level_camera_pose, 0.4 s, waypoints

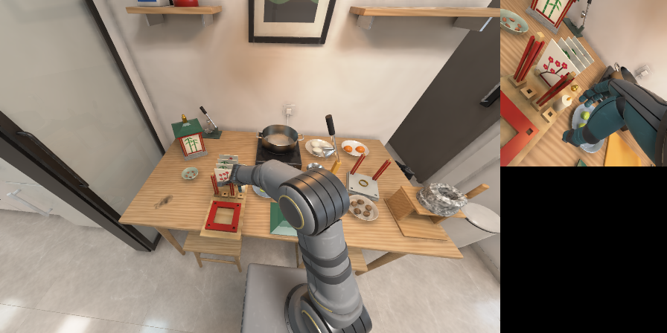R -44 604 473, 0 100 0, 1 0 100, 53, tips 13 7 105, 20 72 106, 5 73 105. Base. Head 6 46. Camera 788, 0 72 70, 100 0 0
R489651368500600500501500600053t500500500i500500500m500500500 B500500500 E500500

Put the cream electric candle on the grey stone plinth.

R489671391500600500484500599053
